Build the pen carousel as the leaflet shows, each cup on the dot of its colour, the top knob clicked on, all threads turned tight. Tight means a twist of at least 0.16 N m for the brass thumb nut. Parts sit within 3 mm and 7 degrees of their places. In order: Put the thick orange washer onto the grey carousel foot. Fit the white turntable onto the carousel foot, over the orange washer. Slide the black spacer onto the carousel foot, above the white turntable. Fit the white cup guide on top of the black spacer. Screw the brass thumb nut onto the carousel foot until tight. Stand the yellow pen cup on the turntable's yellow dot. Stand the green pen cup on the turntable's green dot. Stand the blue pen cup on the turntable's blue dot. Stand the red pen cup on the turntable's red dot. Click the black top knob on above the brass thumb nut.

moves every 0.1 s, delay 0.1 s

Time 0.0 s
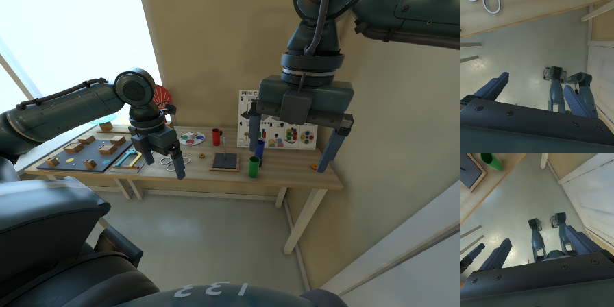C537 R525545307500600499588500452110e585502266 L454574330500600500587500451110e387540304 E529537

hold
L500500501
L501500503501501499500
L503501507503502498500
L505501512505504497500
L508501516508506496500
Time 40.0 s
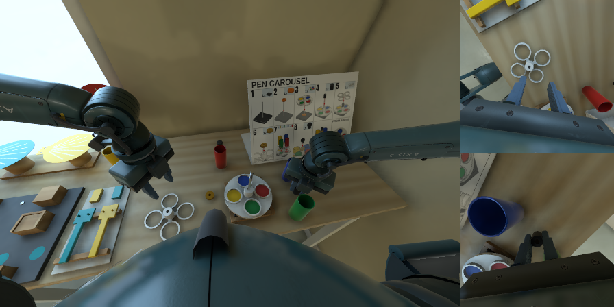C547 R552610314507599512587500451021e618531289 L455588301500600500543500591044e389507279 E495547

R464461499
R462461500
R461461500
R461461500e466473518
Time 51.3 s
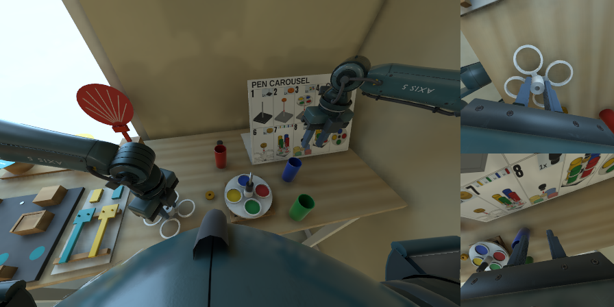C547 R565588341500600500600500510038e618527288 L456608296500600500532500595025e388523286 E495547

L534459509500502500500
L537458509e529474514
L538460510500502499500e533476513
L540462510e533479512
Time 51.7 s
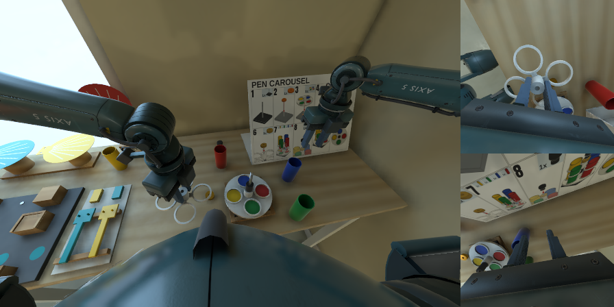C547 R565588341500600500600500510038e618527288 L470591300500600500534500594025e398513291 E495547

L543467511499502500500e536482513
L546471512500502500500
L548477513500502500500
L548483513500502499500
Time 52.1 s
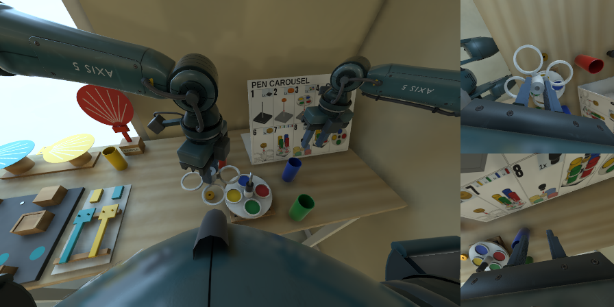C547 R565588341500600500600500510038e618527288 L489577305499600500537500593025e415505297 E495547

L540494511500502499500
L529503508
L515507505
L504507502
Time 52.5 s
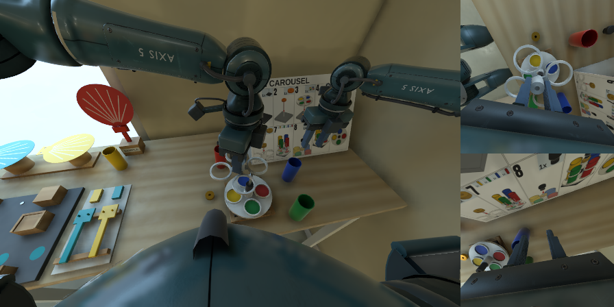C547 R565588341500600500600500510038e618527288 L505575310500600499539501592025e431505302 E495547

L499505500
L499503500
hold
hold
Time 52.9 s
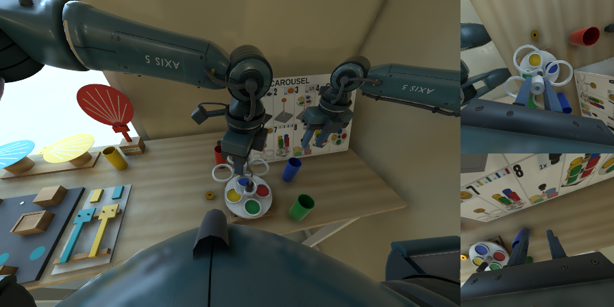C547 R565588341500600500600500510038e618527288 L505577310500600500539500592025e432507302 E495547

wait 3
L510500501
L519501502
L519503501
L513505501
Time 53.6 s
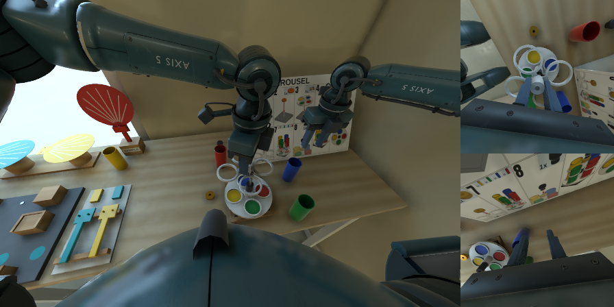C547 R565588341500600500600500510038e618527288 L509577311500600499539501592025e436507303 E495547

L506504500
hold
L500500500500501500500
hold
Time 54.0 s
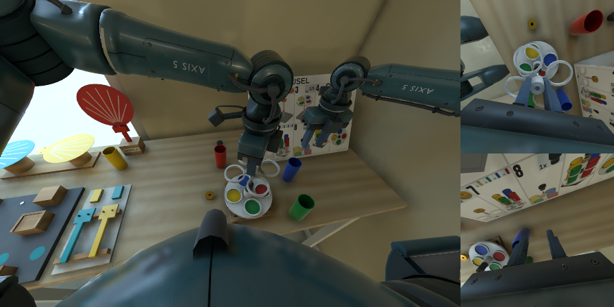C547 R565588341500600500600500510038e618527288 L512578311500600500539500592025e440508304 E495547

hold
L500501500
L500502500
L500504500
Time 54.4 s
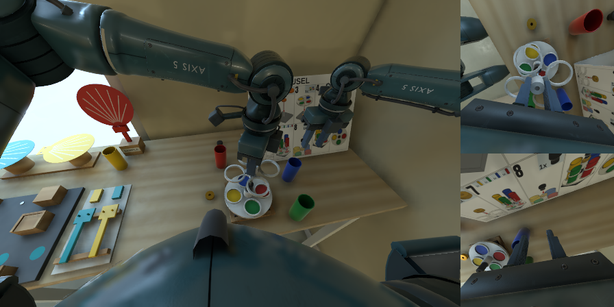C547 R565588341500600500600500510038e618527288 L512579311500600500540500592025e440508304 E495547

L500505500
L500505500
L500505500
L500505500e501499500
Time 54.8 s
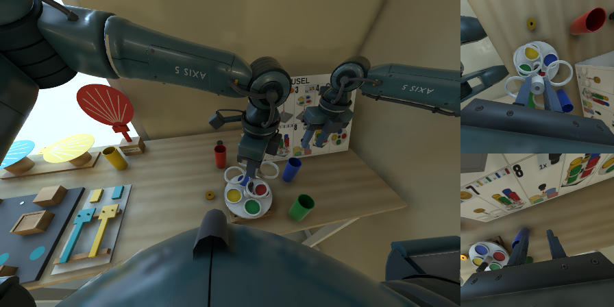C547 R565588341500600500600500510038e618527288 L512581311500600500540500592025e440509304 E495547

L500505500
L500505500
L500506500
L500505500
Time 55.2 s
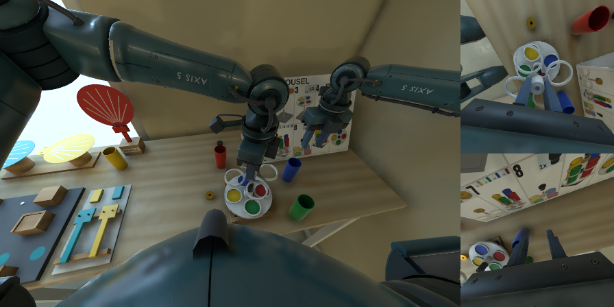C547 R565588341500600500600500510038e618527288 L512583311500600499540501592025e440510304 E495547

L500505500
L500505500
L500505500
L500505500
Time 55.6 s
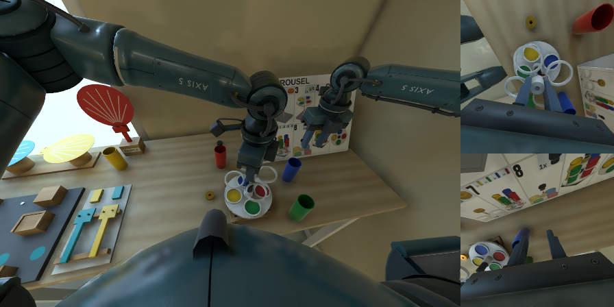C547 R565588341500600500600500510038e618527288 L512586311500600499540500592025e441511305 E495547

L500505500
L500504500
hold
L500501500
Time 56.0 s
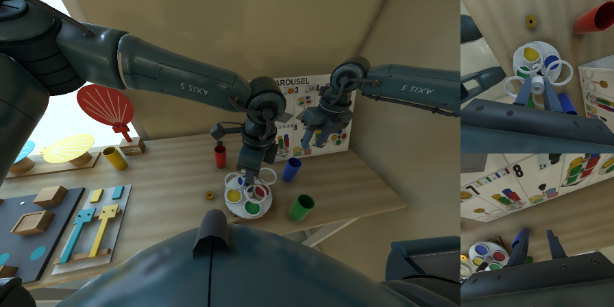C547 R565588341500600500600500510038e618527288 L512588311500600499540501592025e441512305 E495547

hold
hold
L500508500
L500516500
L500517500
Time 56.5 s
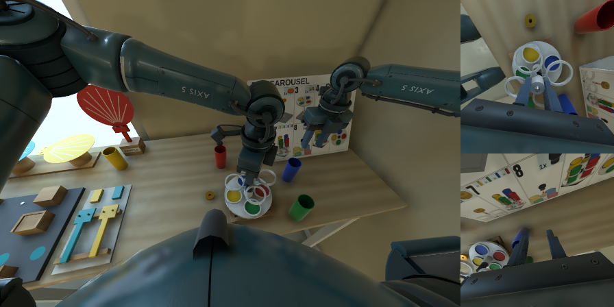C547 R565588341500600500600500510038e618527288 L512590311500600499540500592025e441513305 E495547

L500512500
L500506500
hold
hold
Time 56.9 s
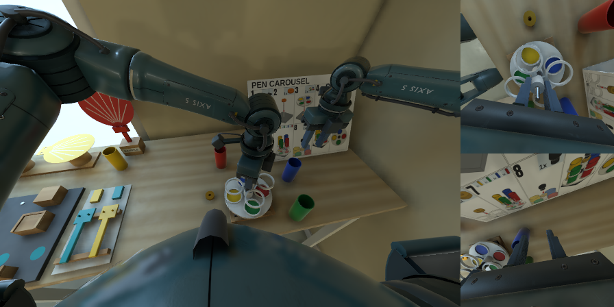C547 R565588341500600500600500510038e618527288 L512594311500600500540500592025e442515306 E495547

L500501500500500500517
hold
hold
hold
hold
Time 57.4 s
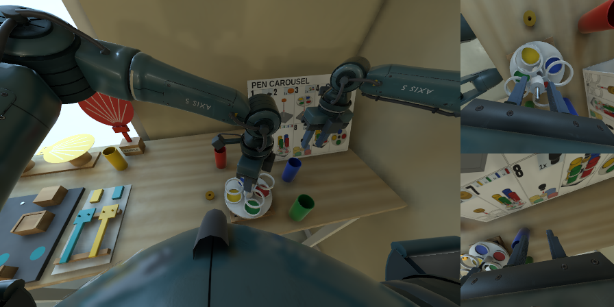C547 R565588341500600500600500510038e618527288 L512595311500600500540500592042e442515306 E495547

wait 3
L500488500
L500476500
L499466500
L496464500500498500503
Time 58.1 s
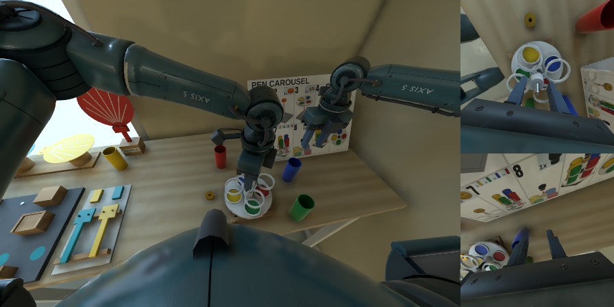C547 R565588341500600500600500510038e618527288 L512590311500600500540500592042e441513305 E495547

L483482501500490500500
L468505502500481500500e473493494
L458521503500475500500e466498494
L455528502500474500500e464503495
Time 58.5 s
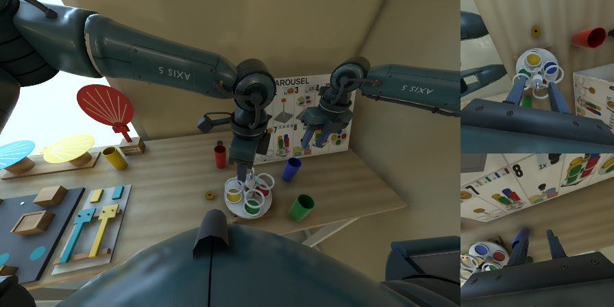C547 R565588341500600500600500510038e618527288 L505582311500600500526500597045e433508303 E495547

L455531502500474500500e465507495
L459533501499476500500e470509495
L472532500499484500503
L486529499500493500500
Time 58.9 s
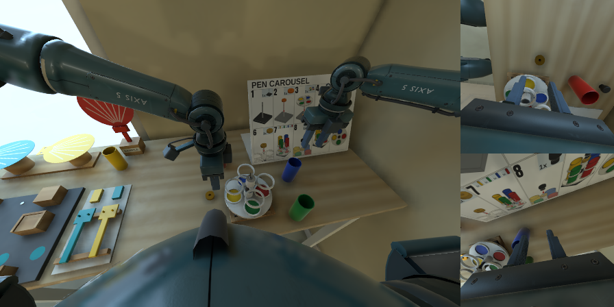C547 R565588341500600500600500510038e618527288 L486595312500600500487501599045e418510300 E495547

L494520498
L498511498500499501500
L500505499
hold
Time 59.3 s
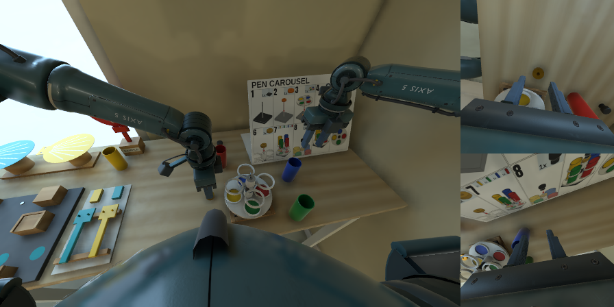C547 R565588341500600500600500510038e618527288 L482604311500600499480501598048e417514301 E495547

hold
L500500500
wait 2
L500508501
L499517501
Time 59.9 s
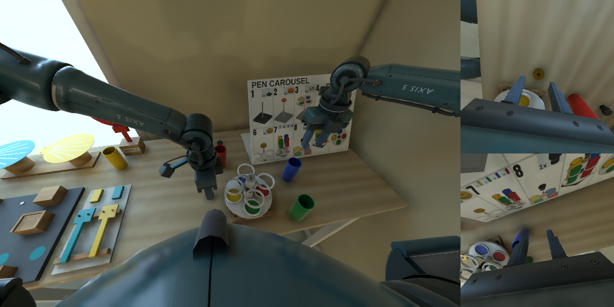C547 R565588341500600500600500510038e618527288 L482605311500600499480501598048e417514302 E495547

L499522502
L499522502
L499518501
L500513500
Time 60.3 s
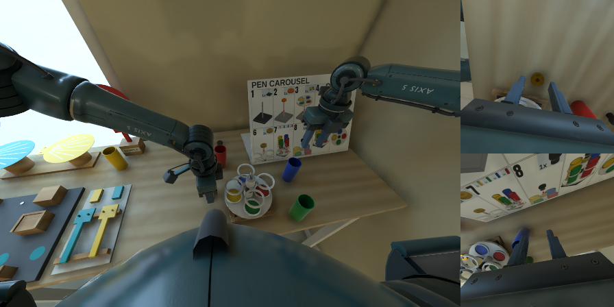C547 R565588341500600500600500510038e618527288 L482613311500600499480501598048e418520304 E495547

L500507500
hold
hold
L500500500500500500470
hold
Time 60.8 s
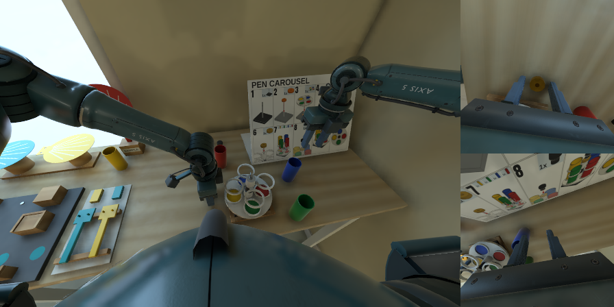C547 R565588341500600500600500510038e618527288 L482617311500600499480501598048e419522304 E495547

hold
hold
hold
hold
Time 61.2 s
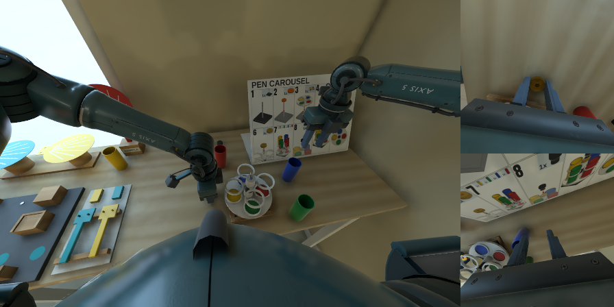C547 R565588341500600500600500510038e618527288 L482617311500600499480501598029e419522304 E495547

hold
hold
L500489500
L500477500
L500464500
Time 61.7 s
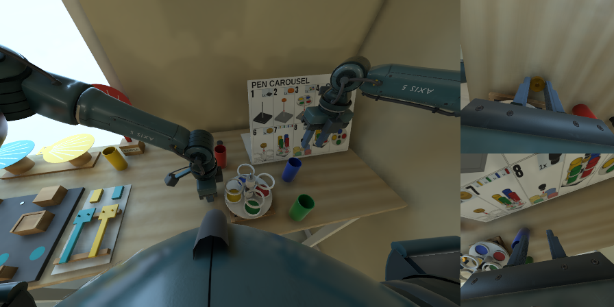C547 R565588341500600500600500510038e618527288 L482614311500600499480501598029e419521304 E495547

L500454500e492472488
L500449500500499500500
L502451499500497500500
L505464498500492500500
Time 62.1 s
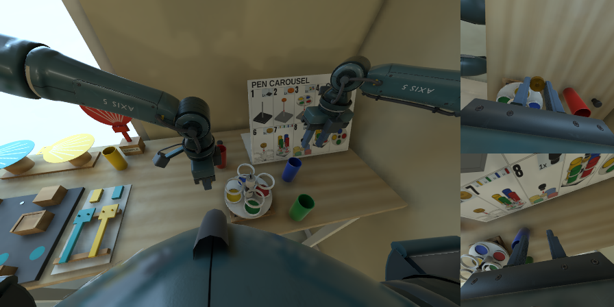C547 R565588341500600500600500510038e618527288 L482594311500600500479500598029e415510299 E495547

L509479498500486500500
L511488498499482500500
L511491499499482500500
L510493499500482499500
